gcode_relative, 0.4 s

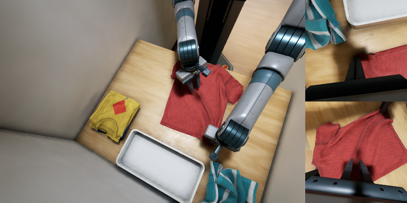R 439 -16 50, 8 23 -97, 78 -62 -8, 25. L 666 131 21, 0 0 -100, -18 -98 0, 3. Camera 789 -23 812, -27 -21 -94, -31 94 -12

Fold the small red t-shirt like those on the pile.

T1 G91 G1 X56.8 Y-32.5 Z-2.7 A-2.9 B3.5 C-14.9 S29.4
T2 G91 G1 X0.0 Y0.0 Z0.0 A0.0 B0.0 C0.0 S0.3
